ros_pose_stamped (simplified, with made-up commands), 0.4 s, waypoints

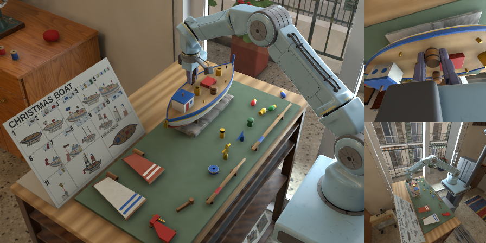R 695 -143 147, 0 0 -100, -1 -100 0, 24. Base. Camera -31 942 1054, 44 -62 -65, -82 -57 0
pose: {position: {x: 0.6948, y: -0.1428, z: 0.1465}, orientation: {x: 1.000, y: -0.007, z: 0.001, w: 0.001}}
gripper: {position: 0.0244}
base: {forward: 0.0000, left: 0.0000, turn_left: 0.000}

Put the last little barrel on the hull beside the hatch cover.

pose: {position: {x: 0.6948, y: -0.1426, z: 0.1374}, orientation: {x: 1.000, y: -0.007, z: 0.001, w: 0.001}}
gripper: {position: 0.0137}
